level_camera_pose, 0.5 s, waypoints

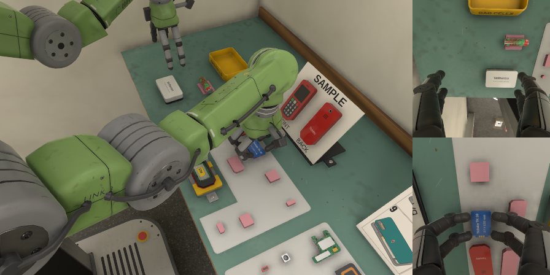R 118 594 428, 0 100 0, -91 0 -40, 32, tips 18 -24 131, 18 24 131, -18 24 131, -18 -24 131. L -122 499 727, 0 100 0, 41 0 -91, 126, tips 18 74 147, 18 -74 147, -18 -74 147, -18 74 147. Base. Camera 605, -1 79 62, 100 1 0
R529648357500600500409500460032t500500500i500500500m500500500r500500500 L470625432500600500541500409126t500500500i500500500m500500500r500500500 B500500500

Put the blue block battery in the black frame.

R529649357500600501409500460013t500506500i500495500m500495500r500505500
